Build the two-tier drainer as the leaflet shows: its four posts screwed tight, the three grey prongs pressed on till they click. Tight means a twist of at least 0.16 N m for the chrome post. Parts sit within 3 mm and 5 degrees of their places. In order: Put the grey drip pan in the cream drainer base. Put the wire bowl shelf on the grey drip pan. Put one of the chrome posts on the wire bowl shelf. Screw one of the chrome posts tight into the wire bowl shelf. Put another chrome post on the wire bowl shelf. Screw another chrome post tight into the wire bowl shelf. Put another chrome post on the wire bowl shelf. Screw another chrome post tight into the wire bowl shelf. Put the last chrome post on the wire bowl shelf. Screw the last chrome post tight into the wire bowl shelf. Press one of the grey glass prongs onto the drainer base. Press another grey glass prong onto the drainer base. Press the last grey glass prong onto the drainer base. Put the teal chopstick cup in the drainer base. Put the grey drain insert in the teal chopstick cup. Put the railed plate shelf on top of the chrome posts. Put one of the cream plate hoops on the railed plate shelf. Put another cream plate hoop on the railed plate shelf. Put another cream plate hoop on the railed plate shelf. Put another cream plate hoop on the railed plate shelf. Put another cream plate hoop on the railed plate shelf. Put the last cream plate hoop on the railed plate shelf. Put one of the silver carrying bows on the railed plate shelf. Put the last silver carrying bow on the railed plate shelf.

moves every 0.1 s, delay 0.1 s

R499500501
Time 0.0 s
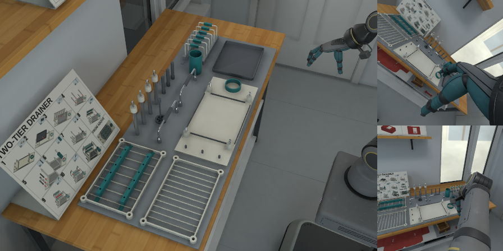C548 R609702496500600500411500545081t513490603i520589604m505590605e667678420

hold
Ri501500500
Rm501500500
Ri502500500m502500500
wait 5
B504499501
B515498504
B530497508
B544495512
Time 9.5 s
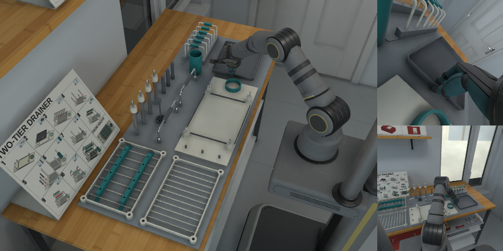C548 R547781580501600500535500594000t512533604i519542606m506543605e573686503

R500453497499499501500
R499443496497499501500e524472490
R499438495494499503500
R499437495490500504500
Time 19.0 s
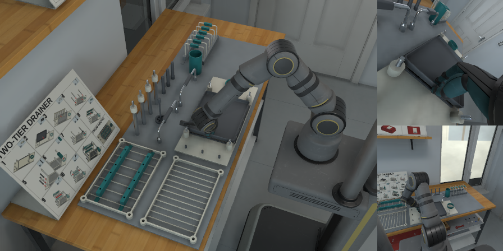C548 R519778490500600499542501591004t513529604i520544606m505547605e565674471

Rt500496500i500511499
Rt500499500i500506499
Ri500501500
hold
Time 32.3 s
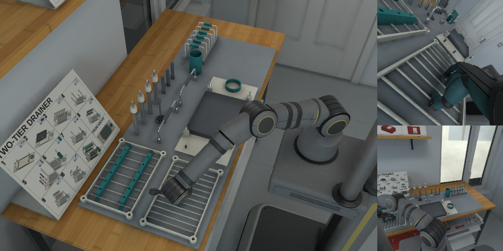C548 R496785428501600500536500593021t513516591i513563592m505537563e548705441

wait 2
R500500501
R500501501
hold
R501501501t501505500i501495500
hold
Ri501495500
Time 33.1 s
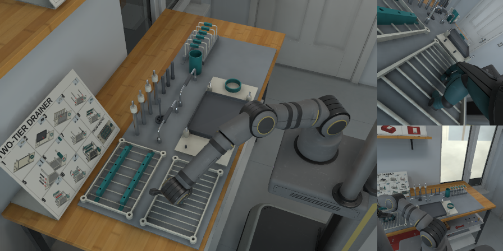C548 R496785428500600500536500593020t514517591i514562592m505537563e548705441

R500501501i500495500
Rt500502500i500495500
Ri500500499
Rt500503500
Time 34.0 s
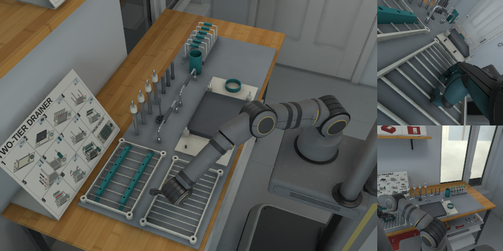C548 R496785428501600500536500593012t514522590i514556592m505537561e548705441

R500501500t500504498i501493497m500500497
Rt500505498
Ri501492497m500500497
Rt501506498
Rt501507497i502491496m500500498
hold
Rt501508497i502490496m500500498
hold
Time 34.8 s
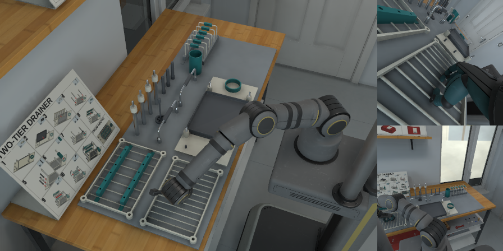C548 R496786428500600500536500593011t515523590i515556592m505537554e548705441

hold
R500497501501500503500
R500494500501500505500m500501499
R500492500502500508500
R501489501503500509500
R502488501503500509500
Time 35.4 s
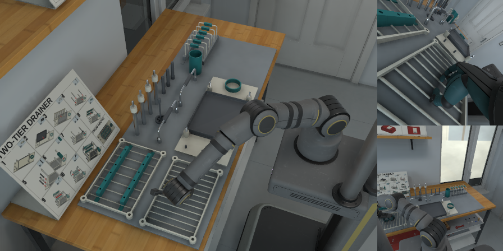C548 R496785428497600501536500593012t515522591i515556592m505538553e549703441

R502488501504500509500
R501487500503500508500
R501485501503500508500
R500479501502500506500
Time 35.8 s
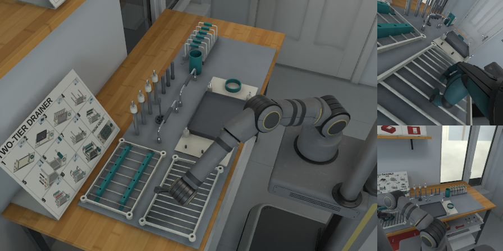C548 R496782428487599505536500593012t515522591i515555592m505538553e551698440

R501473501502500505500
R501472501
R501475501
R500483501
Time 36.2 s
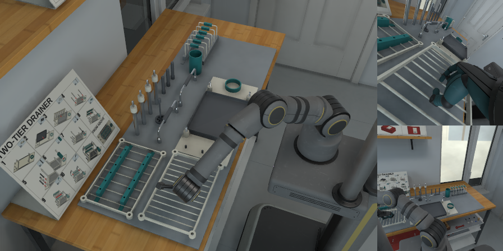C548 R496775428481598507536500593012t515522591i515555592m505538553e554693440

R500490501
hold
hold
hold
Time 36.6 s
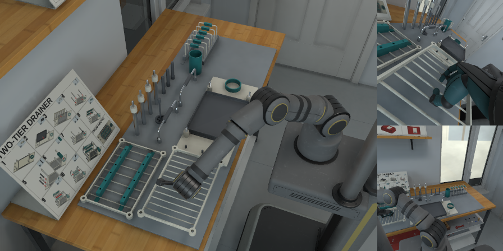C548 R496771428481598508536500593012t515522591i515555592m505538553e555691440

hold
R505494514
R510490529499500500500
R516484546498500501500
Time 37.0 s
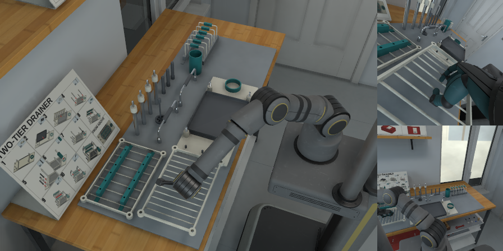C548 R496771429481598508536500593012t515522591i515555592m505538553e555690441

R520481557
R523483564e526460534
R525486567e527464533
R527491569500500500500
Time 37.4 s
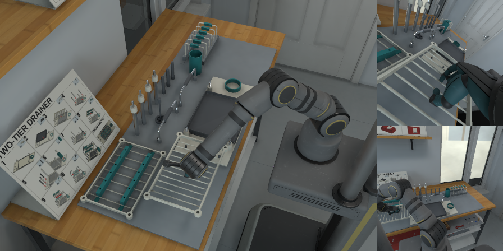C548 R500767441480598506536502593012t515522591i515555592m505538553e561679449

R527494569
R528497569
R528498570
R528499570
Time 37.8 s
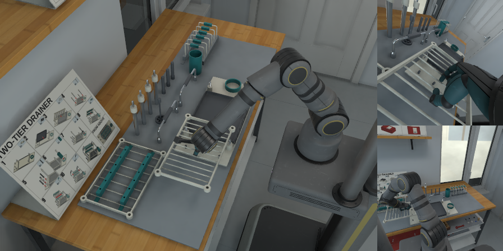C548 R508764464479598506535502593012t515522591i515555592m505538553e569670458

R528499570
R528499570
R528499569
R528499569
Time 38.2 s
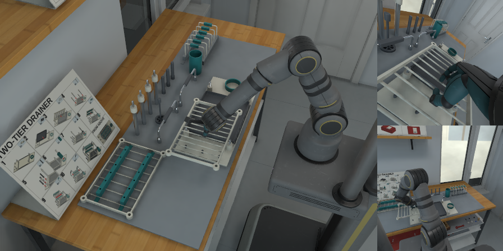C548 R516764485480598506535502593012t515522591i515555592m505538553e576665463

R528499568
R526499564
R524499558
R519502546
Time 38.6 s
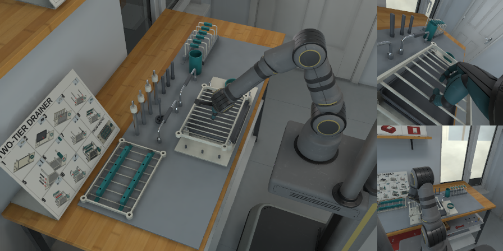C548 R524764505480598506536502593012t515522591i515555592m505538553e581663467

R514506534500500500500
R508510521
R505512512
R502510506
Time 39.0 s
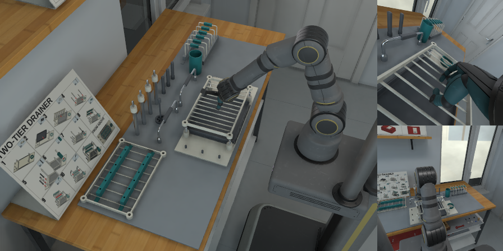C548 R529766518480598505535502593012t515522591i515555592m505538553e582663470

hold
R501502501
hold
hold
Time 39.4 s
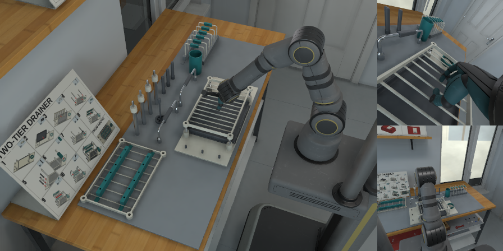C548 R530769519480598506535502593012t515522591i515555592m505538553e580664471

hold
R501503500
R501507500500500501500
R501510500
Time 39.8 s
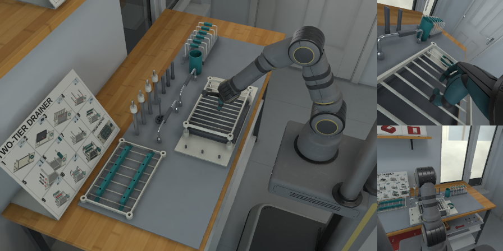C548 R530769519480598506536502593012t515522591i515555592m505538553e580664471

R501510501
hold
hold
R500501500
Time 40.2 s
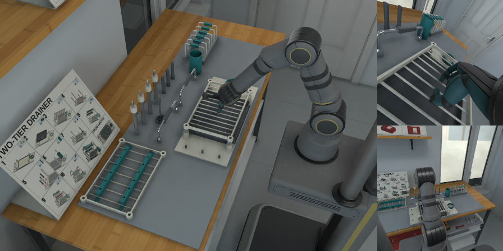C548 R530772519479598506536502593012t515522591i515555592m505538553e578665472

hold
hold
hold
R500504501
R500509501e495504505
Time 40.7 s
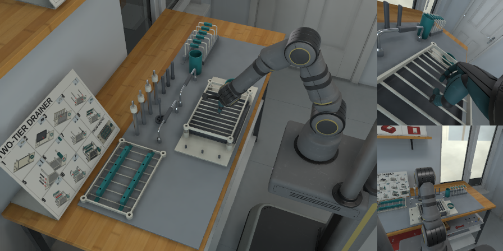C548 R530772519479598506535502593012t515522591i515555592m505538553e578665472

R500513501
R500514500t501507497i501493497
R500510500t500502499i500498499
Rt500499500i500501500
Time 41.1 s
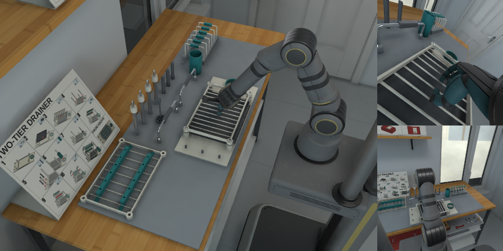C548 R530776519479598506536502593012t515522591i515555592m505538553e576667473

Rt500498500
Rt500497500i500502500
Rt500497500i500503500
Rt499495500i499507500m500500501
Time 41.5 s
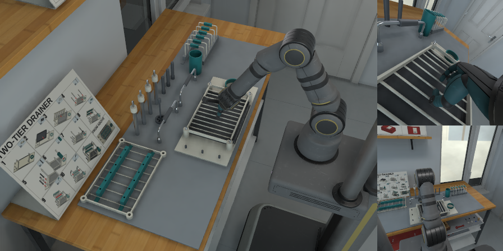C548 R530777519479598506535502593015t515520591i515556592m505538553e575667473

Rt499494500i498511499m500499504
Ri498510500m500498506
Rt499497500m500499506
Rt499498500m500500505
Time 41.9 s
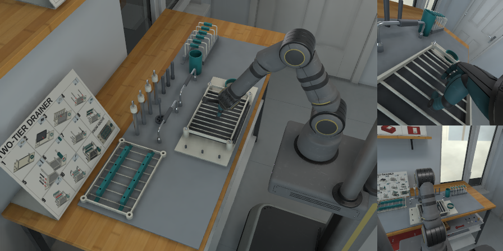C548 R530777519479598506535502593024t514514591i514565591m505536558e575667473

hold
Rm500500502
Ri499502501
hold
Rt500503500i500497500
Rt501506499i501494499m500500497
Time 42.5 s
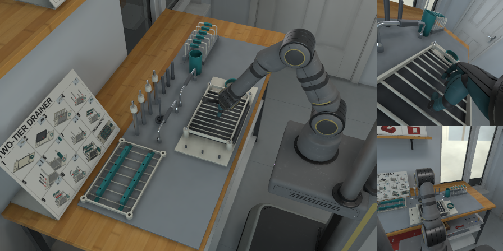C548 R530777519479598506535502593025t513513590i513566591m505536562e575667473

R501499501t501507499i501493499
R500489501
R500477501t499496501i499504501m500500503
R500466501t499494501
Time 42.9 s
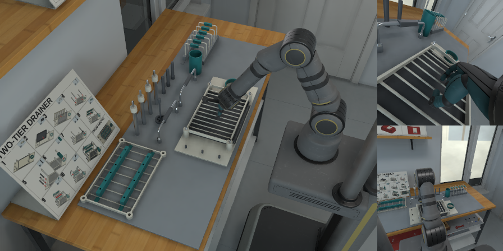C548 R530776519479598506535502593016t514520590i514559590m505536559e575667473

R500465500
R500474500
hold
hold
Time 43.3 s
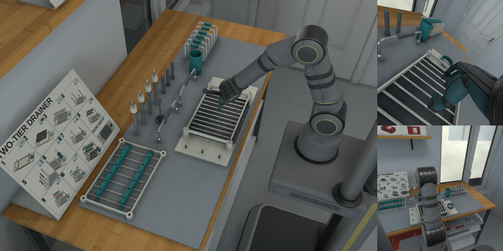C548 R530766519479598506535502594024t513514591i513565591m505536563e582663471

hold
hold
R500493501
R500487500
R500482500
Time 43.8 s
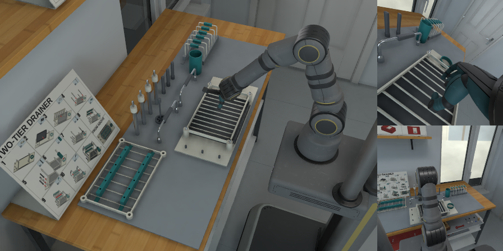C548 R530765519479598506535502593024t513514591i513565591m505536563e583662471

R501481500
R501486501
hold
hold
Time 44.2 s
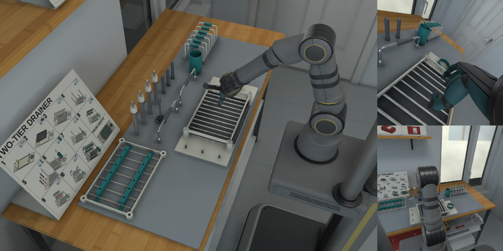C548 R531760519479598506536502593024t513514591i513565591m505536563e587661470

hold
R499499500
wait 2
Rt500499503i500503505m500500504
Rt501493510i501511511m499503517
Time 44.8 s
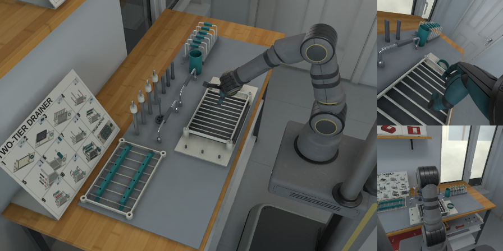C548 R530759519479598506535502593024t513514591i513565591m505536563e587661469

Rt502484513i504519512m499520535
Rt500479509i506520507m500546537
Rt501483503i505511502m501544524
Rt498491499i503503500m501530507
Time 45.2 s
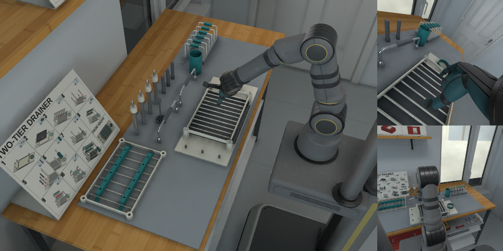C548 R530759519479598506535502593059t514499604i516585604m504555599e587661469

Ri502500500m501516500
hold
hold
R493494497501495499500t500508501i500497500m500497499
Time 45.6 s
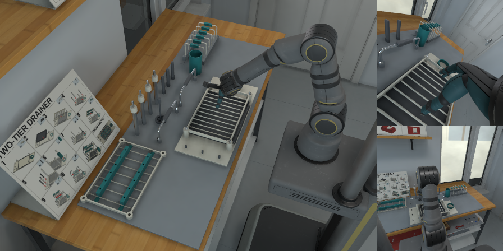C548 R530759519479598506535502593081t513490603i520587605m505588606e587661469

R486488493501490497500t500514501i500492500m500490499
R478481487501483495500t500515501i500490500m500489500
R472477484500479494500t500513500i500493499m500488500
R469474481500477493500t500513500i500492499m500488500
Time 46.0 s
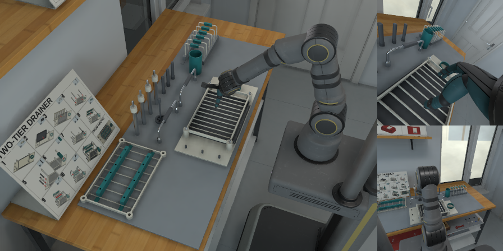C548 R527757517481598505528501596065t513502604i520578606m505581605e588660469

R467473481501476493500t500506500i500489500m500488500
R467472480501475493500i500493500m500493500
R466472480501475493500t500506500i500499500m500499500
R466472480500475493500t500501500i500498500m500498500
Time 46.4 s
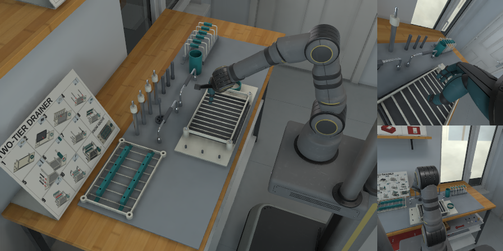C548 R518749511487599502504499600043t513512604i520568605m505567605e589660467

R465473481500475493500i500498500
R464475482501475494500t500506499i500494499m500494499
R461477483501474494500t500501500i500497500m500497500
R458479485501474496500t500506500i500497500m500498500
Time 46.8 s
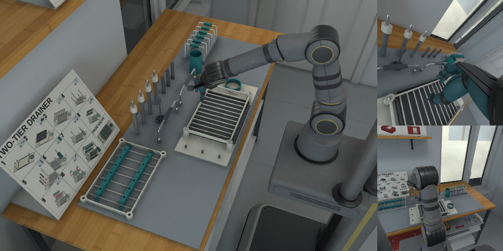C548 R508741505495600500478499598038t513515604i520565605m505565605e588660467

R454482487500474496500t500498500i500500501m500501500
R451486490500474498500
R448489492500474498500
R445492494500474500500
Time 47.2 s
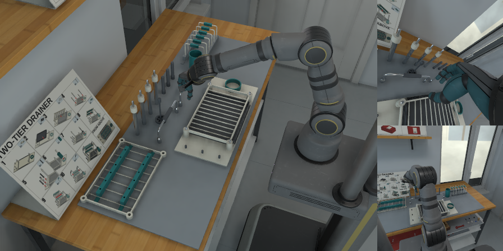C548 R495735500500600500453500588035t513516604i520563606m505563605e583662468

R443493495500474500500i500500499
R442494496500474501500
R441495497500474501500
R440495497500474501500
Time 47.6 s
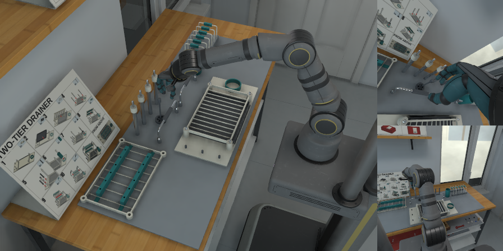C548 R478733498501600500431501572036t513515604i520563605m505564605e574668472

R441495497500474501500
R446497497500476501500
R452500498500479501500
R464507499500484501500
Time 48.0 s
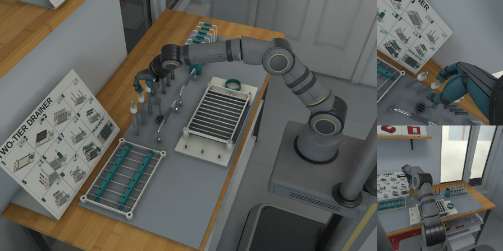C548 R460731497501600500414501551036t513515604i520563605m505564605e562679478

R475514500500489501500
R486518500500493501500
R493519500
R497514500
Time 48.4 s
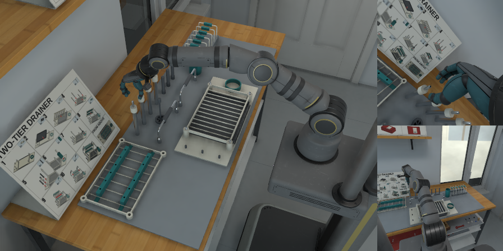C548 R451734496501600500407501538036t513515604i520563605m505564605e554690479

hold
hold
hold
hold
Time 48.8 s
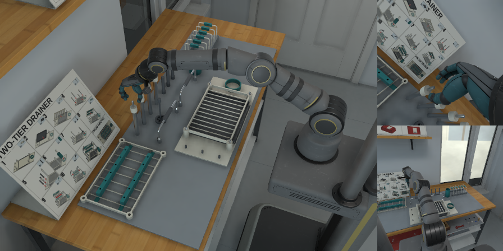C548 R450737496500600500407500536036t513515604i520563605m505564605e553691479

hold
R500508500
R500516500499500500500
R501524500
R501526500
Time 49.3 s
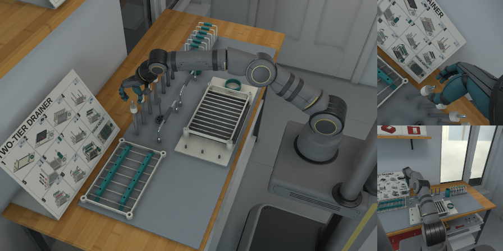C548 R450739496500600500407500536036t513515604i520563605m505564605e553691480

R501525500
R501522500
R501515501
hold
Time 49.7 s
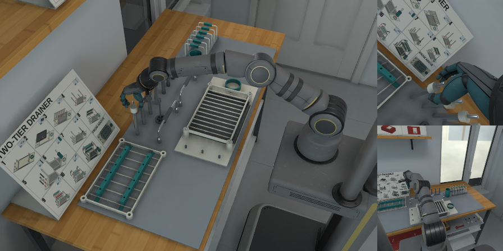C548 R450747496500600500407500536036t513515604i520563605m505564605e553692480

hold
Rt500502500i500498500m500498500
R500500500t500505500i500496500m500496500
hold
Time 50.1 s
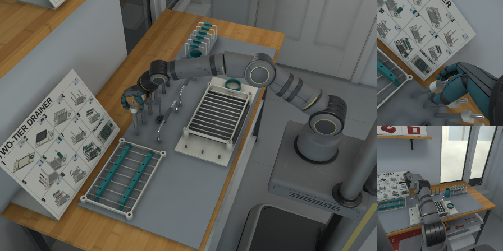C548 R450749496500600500407500536035t513515604i520563605m505563605e553692480

Rt500504500i500496500m500496500
Rt500503500i500496500m500496500
Rt500503500i500496500m500496500
Rt500503500i500496500m500496500
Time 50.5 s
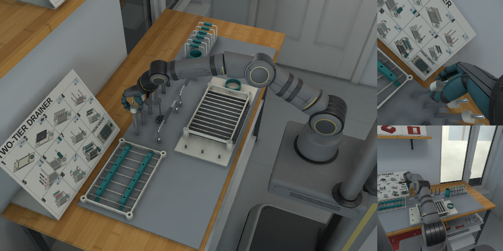C548 R450749496500600500407500536025t513520604i520558605m505558605e553693480

Rt500503500i500496500m500496500
Rt500504500i500496500m500496500
Rt500501500i500501500m500501500
Rt500508498i500498499m500498499
